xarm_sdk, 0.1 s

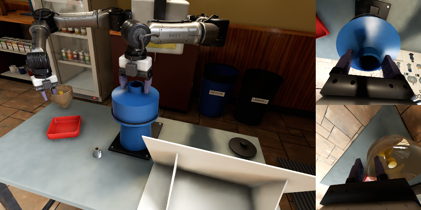R 415 -497 82, 0 1 -100, -68 74 0, 30. L 593 -55 260, 0 0 -100, 21 98 0, 76. Camera 1156 25 552, -84 0 -54, -4 100 6
right.set_servo_cartesian([414.6, -497.4, 82.4, 179.8, 0.4, -137.5])
right.set_gripper_position(273)
left.set_servo_cartesian([592.7, -55.3, 260.5, 179.9, -0.1, 167.7])
left.set_gripper_position(685)

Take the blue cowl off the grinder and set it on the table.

right.set_servo_cartesian([414.5, -497.3, 82.5, 179.9, 0.4, -137.5])
left.set_servo_cartesian([592.6, -55.4, 260.6, 180.1, 0.0, 167.4])
